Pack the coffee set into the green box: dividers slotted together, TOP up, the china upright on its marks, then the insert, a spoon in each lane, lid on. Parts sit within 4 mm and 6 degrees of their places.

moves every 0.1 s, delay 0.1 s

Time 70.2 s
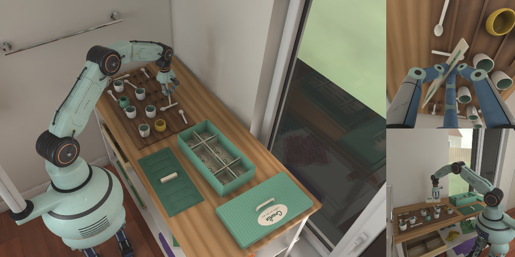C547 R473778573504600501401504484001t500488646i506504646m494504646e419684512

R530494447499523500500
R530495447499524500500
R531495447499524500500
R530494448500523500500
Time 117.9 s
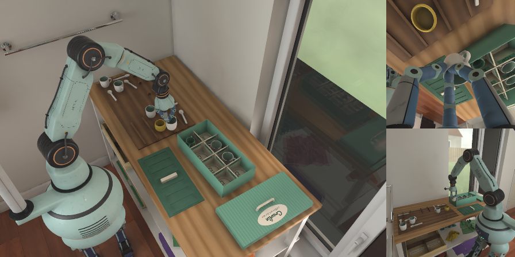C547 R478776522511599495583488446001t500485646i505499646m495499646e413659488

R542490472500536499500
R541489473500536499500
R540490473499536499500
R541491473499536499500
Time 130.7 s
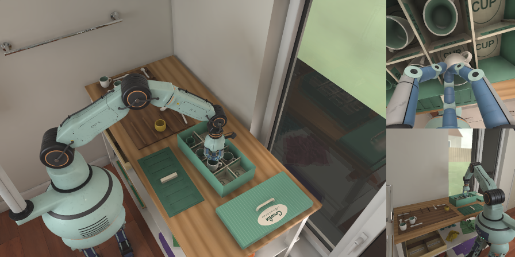C547 R528794476499600493482493402001t500485645i505499646m495499646e455688469

R500515499
R500511499
R500506500
hold
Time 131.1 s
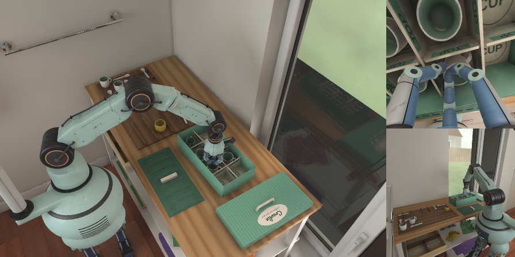C547 R528801476500600493482493402001t500485645i505499646m495499646e457691470

hold
hold
Rt500491500i502505501m498505501
Rt500493499
Rt500494498
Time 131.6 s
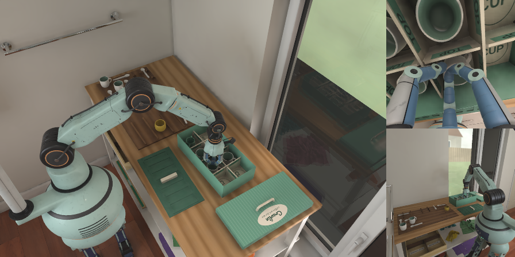C547 R528801477500600493482493402001t500484645i505499646m495499646e457691470

Rt500495499
Rt500499501
Rt500500502
Rt500502503
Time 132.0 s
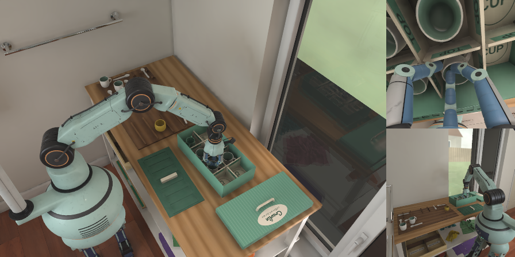C547 R528801477500600493482493402011t500476644i508504647m493504647e457691470

Rt500501502
hold
hold
hold
R499488500
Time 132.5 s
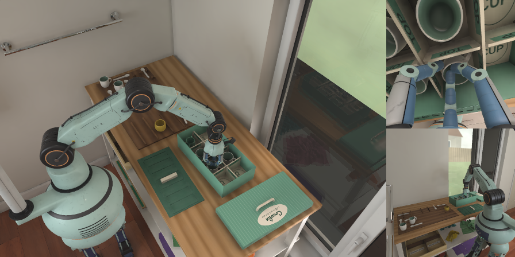C547 R528801477500600493482493402010t500478647i508504647m493504647e457691470

R498475502500499500500
R491464509500495500500
R482459519501490501500
R470469531501484501500
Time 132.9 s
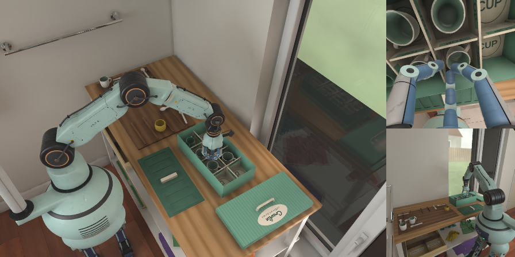C547 R526789479500600493487493401010t500478647i508504647m493504647e453685470

R461485540501479501500
R456496544501477501500
R456501545502477501500
R456502545502476501500
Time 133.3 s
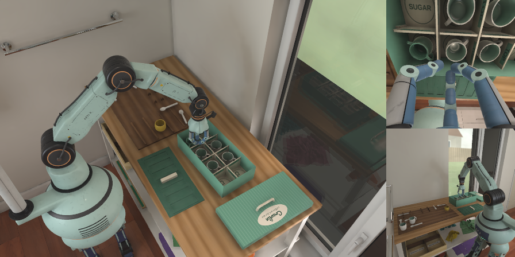C547 R509783497501600495518495402010t500478647i508504647m493504647e440673477

R456502545501476501500
R455502545501476501500
R455503545502476501500
R456503545502476500500
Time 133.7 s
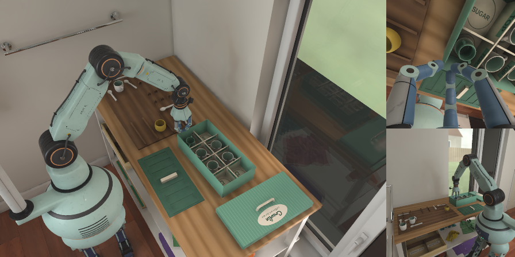C547 R489784517502600497552496415010t500478647i508504647m493504647e429668487

R456502545501476500500
R455502545501476500500
R456502544501477500500
R457502544501477500500
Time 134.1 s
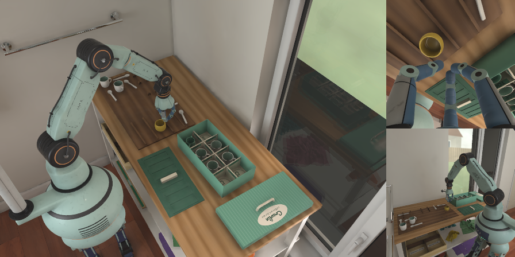C547 R470785537504600499580496440010t500478647i508504647m493504647e417667495

R457503544501476500500
R456503545501476500500
R457503545501477500500
R457503545501476500500
